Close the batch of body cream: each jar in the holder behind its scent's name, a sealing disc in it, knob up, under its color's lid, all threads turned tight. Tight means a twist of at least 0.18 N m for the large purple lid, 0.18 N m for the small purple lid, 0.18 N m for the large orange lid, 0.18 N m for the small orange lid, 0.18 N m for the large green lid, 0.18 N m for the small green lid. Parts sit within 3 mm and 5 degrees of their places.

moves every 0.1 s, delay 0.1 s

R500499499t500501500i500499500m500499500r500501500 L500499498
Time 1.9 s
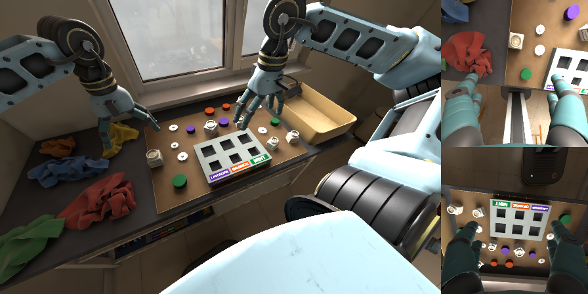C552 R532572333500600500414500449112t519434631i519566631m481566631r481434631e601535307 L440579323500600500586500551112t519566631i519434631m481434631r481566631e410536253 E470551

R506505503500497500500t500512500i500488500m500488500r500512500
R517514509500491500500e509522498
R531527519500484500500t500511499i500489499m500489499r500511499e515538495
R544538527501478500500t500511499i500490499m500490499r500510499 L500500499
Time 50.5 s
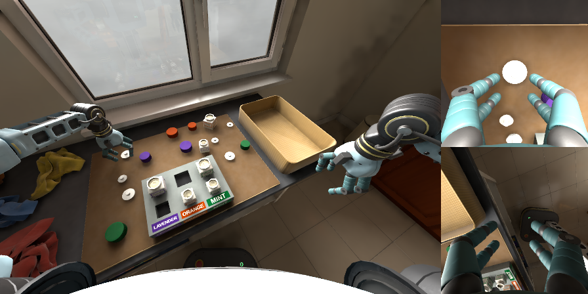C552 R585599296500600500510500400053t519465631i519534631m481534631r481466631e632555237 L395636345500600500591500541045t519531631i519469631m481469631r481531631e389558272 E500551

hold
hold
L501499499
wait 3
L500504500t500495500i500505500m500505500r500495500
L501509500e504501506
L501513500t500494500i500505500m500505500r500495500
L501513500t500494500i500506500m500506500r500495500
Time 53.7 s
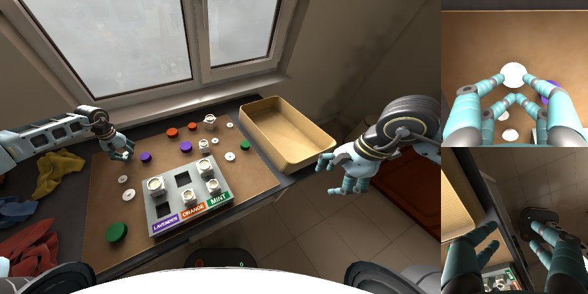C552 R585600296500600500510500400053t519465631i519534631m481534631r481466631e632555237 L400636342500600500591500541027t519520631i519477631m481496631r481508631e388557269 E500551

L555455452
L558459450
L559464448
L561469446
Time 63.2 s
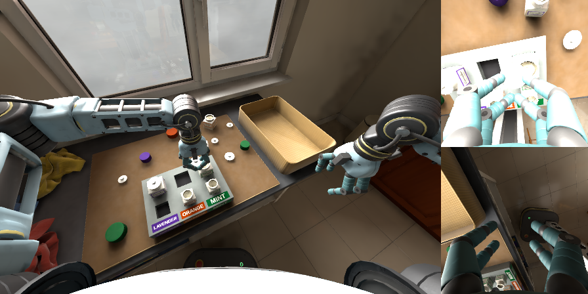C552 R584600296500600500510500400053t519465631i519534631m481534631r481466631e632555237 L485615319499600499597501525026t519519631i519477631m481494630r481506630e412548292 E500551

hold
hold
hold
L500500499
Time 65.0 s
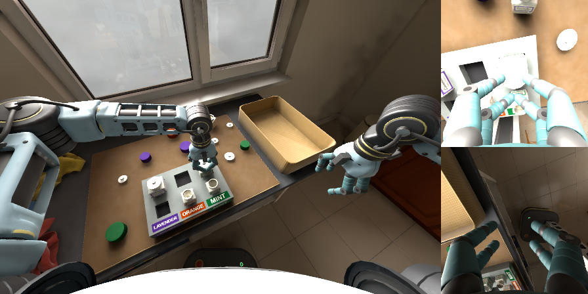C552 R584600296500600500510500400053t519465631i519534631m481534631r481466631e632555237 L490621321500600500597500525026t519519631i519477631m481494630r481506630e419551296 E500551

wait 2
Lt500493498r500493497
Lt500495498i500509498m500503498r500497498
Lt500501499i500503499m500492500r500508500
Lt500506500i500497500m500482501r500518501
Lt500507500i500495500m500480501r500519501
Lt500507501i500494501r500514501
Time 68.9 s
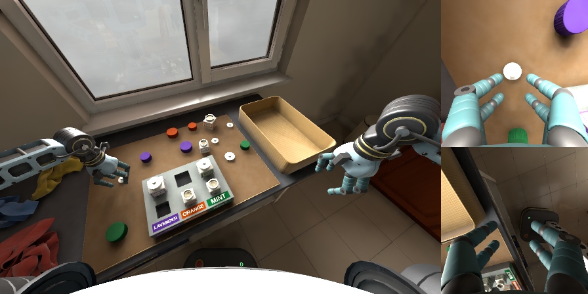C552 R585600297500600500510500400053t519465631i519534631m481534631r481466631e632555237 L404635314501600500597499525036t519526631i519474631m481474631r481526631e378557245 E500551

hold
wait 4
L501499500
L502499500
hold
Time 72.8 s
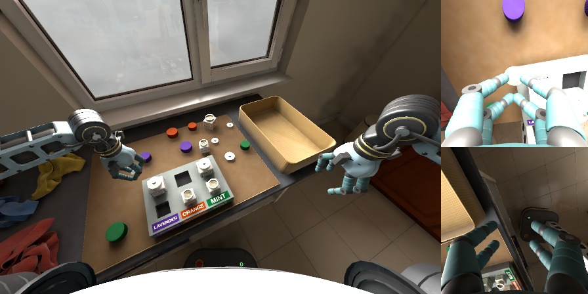C552 R585600297500600500510500400053t519465631i519534631m481534631r481466631e632555238 L431617310500600501597500525016t519516631i519484631m481493630r481505630e380554252 E500551

L587479486
L589487486
L590495486499500499500
L590504486e558492564
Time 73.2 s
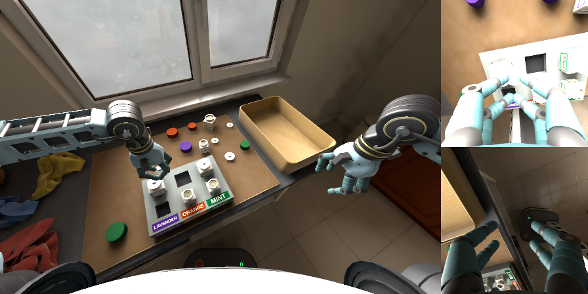C552 R585600297500600500510500400053t519465631i519534631m481534631r481466631e632555237 L457610307499600500597501525016t519516631i519484631m481493630r481505630e388548269 E500551

L589511486
L584517486
L576521487
L562523489
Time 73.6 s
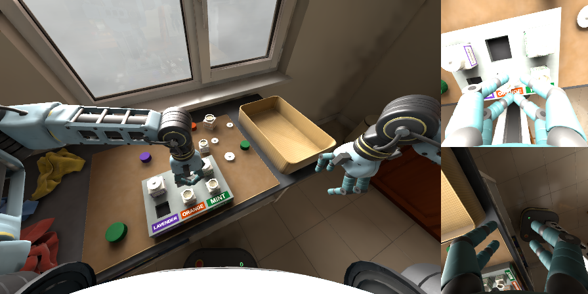C552 R584600296500600500510500400053t519465631i519534631m481534631r481466631e632555237 L483613303499600499597501525016t519516631i519484631m481493630r481505630e406547288 E500551

L548522491
L530517494
L516510496
hold
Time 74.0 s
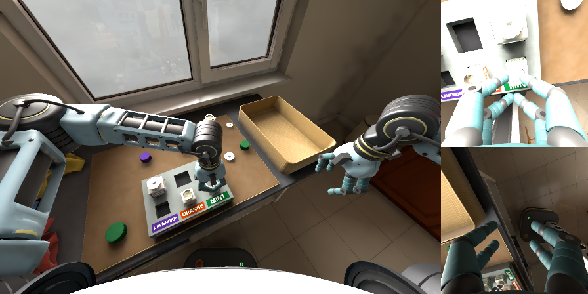C552 R584600296500600500510500400053t519465631i519534631m481534631r481466631e632555237 L497620301499600499597501525016t519516631i519484631m481493630r481505630e422550297 E500551

hold
hold
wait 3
L498500499
hold
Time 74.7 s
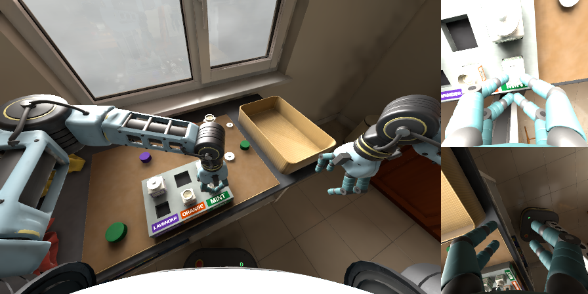C552 R584600296500600500510500400053t519465631i519534631m481534631r481466631e632555237 L499620301500600499597500525016t519516631i519484631m481493630r481505630e423551297 E500551

hold
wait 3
L499500500501500500500
L499502500
L499504499
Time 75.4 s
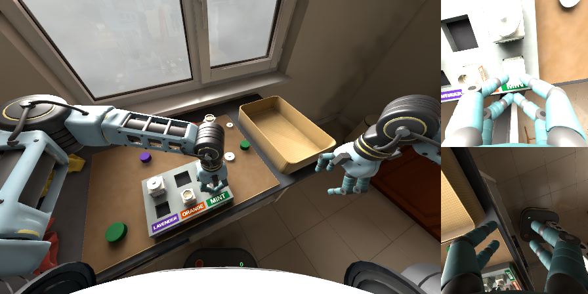C552 R584600296500600500510500400053t519465631i519534631m481534631r481466631e632555237 L498620301500600500597500525016t519516631i519484631m481493630r481505630e423551297 E500551

L499506499
L499507499
L499508499
hold
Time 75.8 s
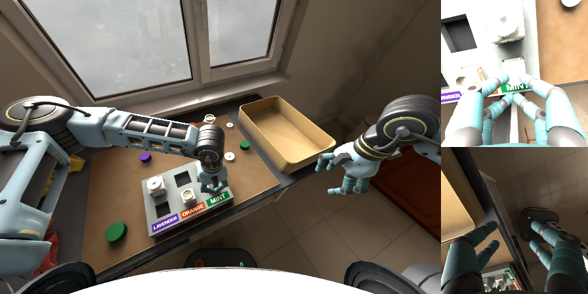C552 R584600296500600500510500400053t519465631i519534631m481534631r481466631e632555237 L498622301500600500597500525016t519516631i519484631m481493630r481505630e423551297 E500551

hold
L499500499
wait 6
Lt500495498i500508497m500506497r500495497
Lt500500499i500502498m500497499r500504499
Lt500504501i500496500m500488501r500514501
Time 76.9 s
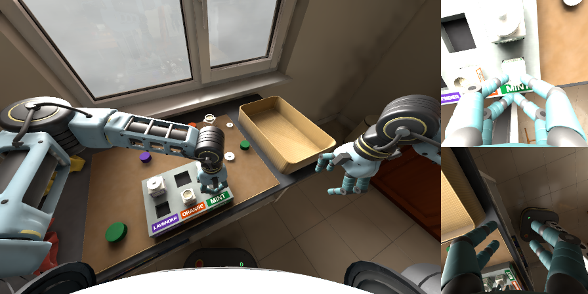C552 R584600296500600500510500400053t519465631i519534631m481534631r481466631e632555237 L498623301500600500597500525016t519516631i519484631m481493630r481505630e423552297 E500551

Lt500505501i500494500m500486501r500516501
Lt500506501i500494501
Lt500505500
Lt500503500m500497500
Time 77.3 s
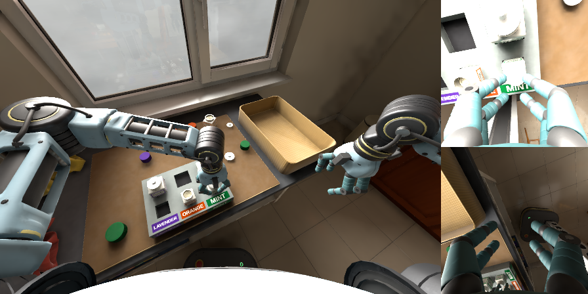C552 R584600296500600500510500400053t519465631i519534631m481534631r481466631e632555237 L498623301500600500597500525025t519521631i519479631m481481631r481519631e423552297 E500551

Lt499500500
L499499499t500499500
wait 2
L492490510500496500500t500507500i500493500m500493500r500508500
L485481522500492500500t500516500i500484500m500484500r500516500
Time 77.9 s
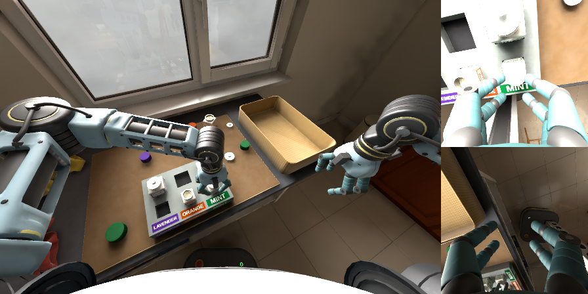C552 R584600296500600500510500400053t519465631i519534631m481534631r481466631e632555237 L498623301500600500597500525029t519523631i519478631m481478631r481522631e423552297 E500551

L474473541500486500500t500514500
L465473555500483500500
L458478566500480500500
L454486571500479500500
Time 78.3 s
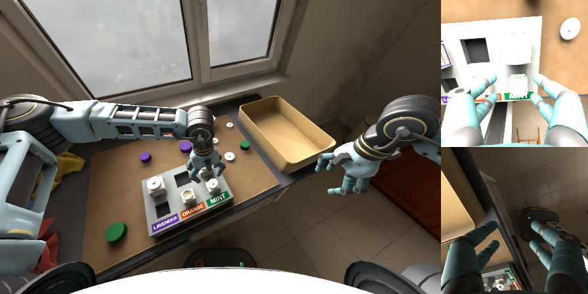C552 R584600296500600500510500400053t519465631i519534631m481534631r481466631e632555237 L491616314500600500593500538058t519537631i519463631m481463631r481537631e418549295 E500551

L453496573500479500500
L453505574501479500500
L453516573501479500500
L455524570501478501500
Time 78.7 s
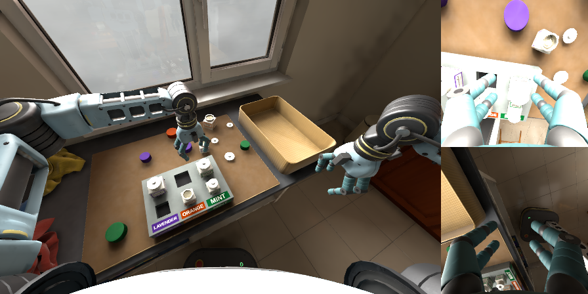C552 R585600296500600500510500400053t519465631i519534631m481534631r481466631e632555237 L477614336501600499582500557059t519538631i519462631m481462631r481537631e414550293 E500551

L459533563501478501500
L465540553501479501500
L475542538502482501500
L483540523502485501500
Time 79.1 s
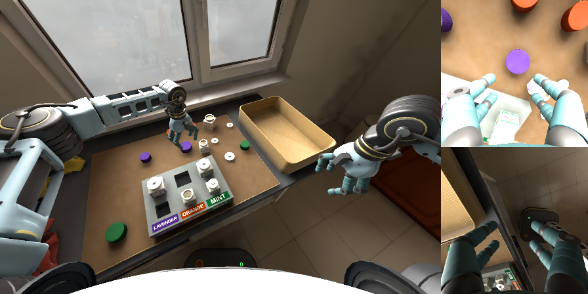C552 R585600296500600500510500400053t519465631i519534631m481534631r481466631e632555237 L465624355501600498567501575059t519538631i519462631m481462631r481537631e418555295 E500551

L491528512
hold
L499507501
hold
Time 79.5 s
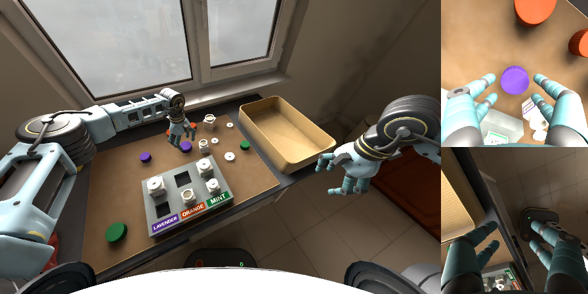C552 R585600296500600500510500400053t519465631i519534631m481534631r481466631e632555237 L462633360500600499559501581059t519538631i519462631m481462631r481537631e422560296 E500551

hold
hold
L500506499t500495500i500505500m500505500r500495500
L500512499
L500517499500500499500t500495500i500505500m500505500r500495500
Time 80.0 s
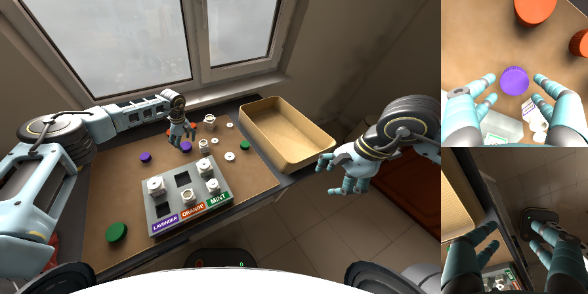C552 R585600296500600500510500400053t519465631i519534631m481534631r481466631e632555237 L462633360500600500558500581058t519537631i519463631m481463631r481537631e422561297 E500551

L500518499t500495500i500505500m500505500r500495500
L499515499t500495500i500505500m500505500r500495500
L500511499t500495500i500505500m500505500r500495500
Lt500495500i500505500m500505500r500495500
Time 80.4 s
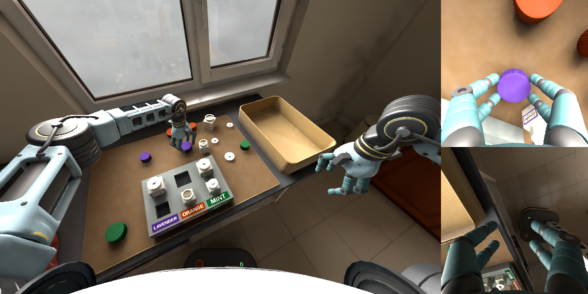C552 R584600296500600500510500400053t519465631i519534631m481534631r481466631e632555237 L462639360500600500558500581045t519530631i519469631m481469631r481531631e423563297 E500551

Lt500495500i500505500m500505500r500495500
Lt500496499i500507499m500507499r500493499
L499501499t500487496i500521494m500521494r500480494
Lt500479492i500533487m500533487r500468487
Lt500477491i500535484m500536484r500465484
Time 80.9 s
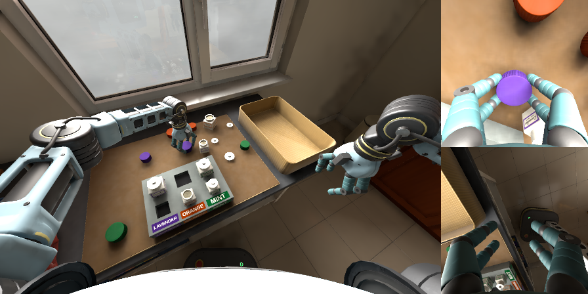C552 R584600296500600500510500400053t519465631i519534631m481534631r481466631e632555237 L462640360501600500558500581037t519526631i519473631m481473631r481526631e424564297 E500551

hold
hold
L496491489501487500500
L493482478501474501500e474484492
L488469463501456501500e458475484
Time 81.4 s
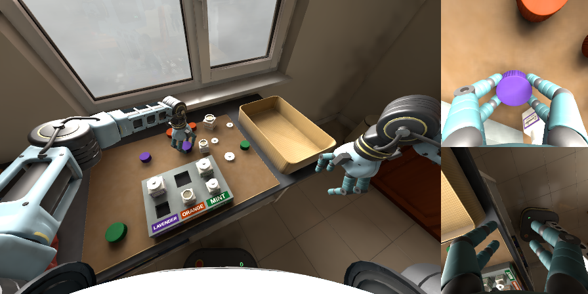C552 R584600296500600500510500400053t519465631i519534631m481534631r481466631e632555237 L462639359500600500554500584035t519525630i519473631m481473631r481526631e423564296 E500551

L484460451500444500500e451472478
L482455444500435499500e447473472
Re500498501 L481455440499431499500e450475467
L480456437499430499500
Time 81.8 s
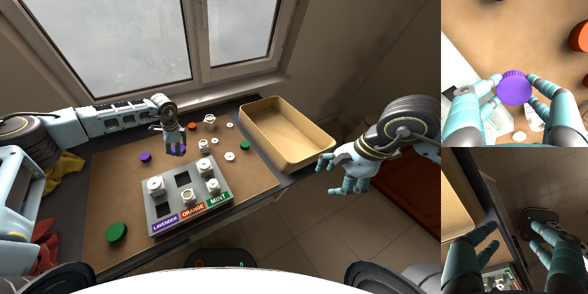C552 R585600296500600500510500400053t519465631i519534631m481534631r481466631e632555237 L458628345500600502500498600035t519525630i519473631m481473631r481526631e409556291 E500551

L480459435499430499500
L479464433499430499500
L479471432498429499500
L480484434498429499500
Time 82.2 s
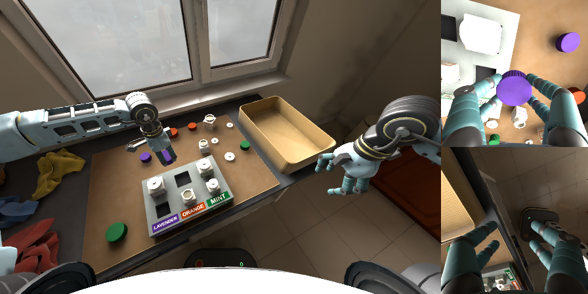C552 R585600296500600500510500400053t519465631i519534631m481534631r481466631e632555237 L452616326500600502433498574035t519525630i519473631m481473631r481526631e395550278 E500551

L481497438498431499500
L485510450498440500500
L489517463499452500500e485506474
L493516478499468500500e493503486
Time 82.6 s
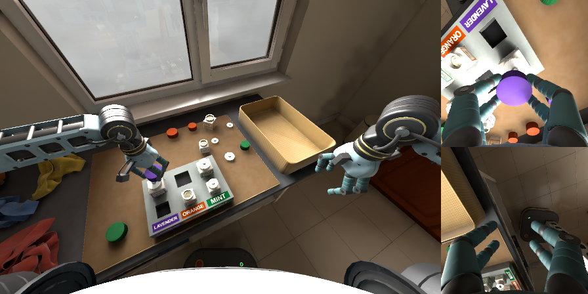C552 R585600297500600500510500400053t519465631i519534631m481534631r481466631e632555237 L447614310500600502402500520035t519525630i519473631m481473631r481526631e385551265 E500551

hold
hold
hold
hold
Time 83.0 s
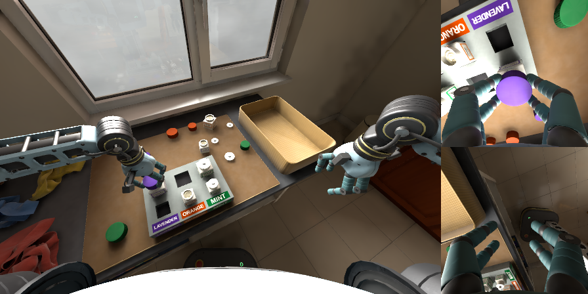C552 R585600297500600500510500400053t519465631i519534631m481534631r481466631e632555237 L445618304500600501400500492035t519525630i519473631m481473631r481526631e383552261 E500551

hold
L500500499
L500503499
L500506499499500500500
L500508499
L500507500499504500500
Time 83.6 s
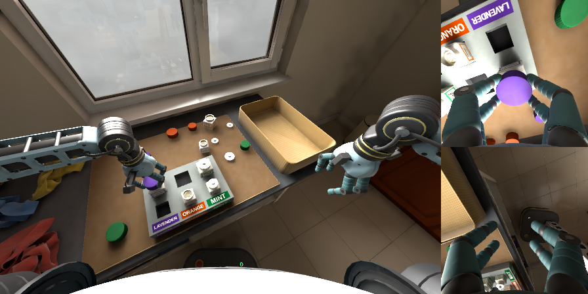C552 R585600297500600500510500400053t519465631i519534631m481534631r481466631e632555237 L445619304500600500400500492035t519525630i519473631m481473631r481526631e383552261 E500551

L500505499500522500500
L500504499500544499500t499480493i501534485m501535485r501466485
L500503499500562499500
L500503499500571500500
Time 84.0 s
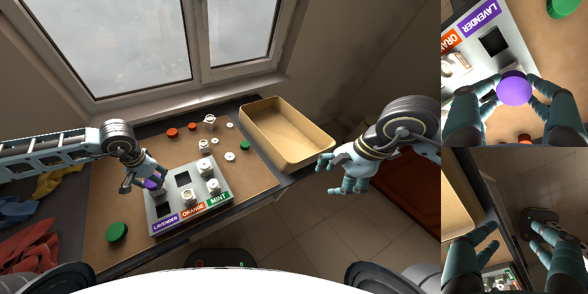C552 R585600297500600500510500400053t519465631i519534631m481534631r481466631e632555238 L445621305500600500401500517035t520525630i519474631m481473631r481526631e383553262 E500551

L500502499500574500500
L500501499500576500500
L500501499500576500500i501534485m501535485r501466485
L500501499500576500500i501534485m501535485r501466485
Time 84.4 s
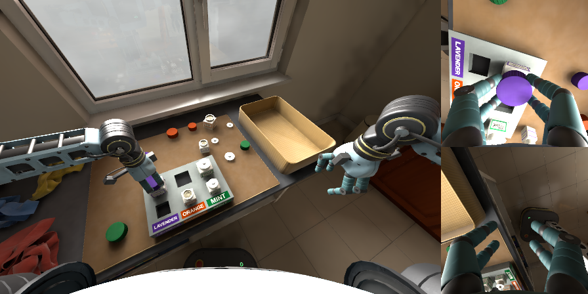C552 R585600297500600500510500400053t519465631i519534631m481534631r481466631e632555238 L445621305500600500442500581035t520525630i519474631m481473631r481526631e383553262 E500551

L500501499500576500500i501534485m501535485r501466485
L500501499500576500500i501534485m501535485r501466485
L500501498500576500500i501534485m501535485r501466485
L500501498500576500500i501534485m501535485r501466485
